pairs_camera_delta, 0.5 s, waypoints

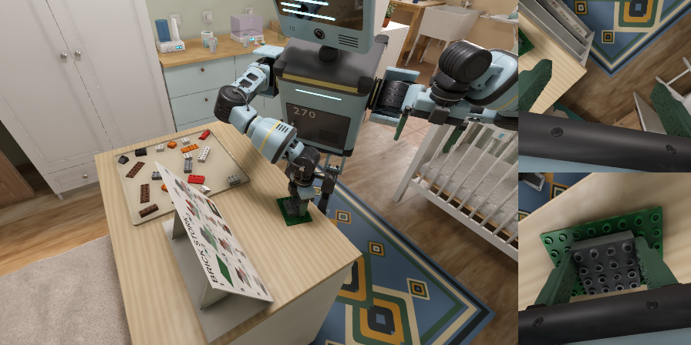R 143 118 943, -2 74 67, 25 65 -71, 63. L 435 -84 697, -2 74 67, 89 31 -32, 110. Base. Camera 1583, 2 -74 -67

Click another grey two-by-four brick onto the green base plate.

R: position x=+0 y=+2 z=+1 rotation rx=-0.1 ry=+0.0 rz=-0.1 grip=+15 | L: position x=+0 y=-1 z=-1 | base forward=+0 left=+0 turn_left=+0.0
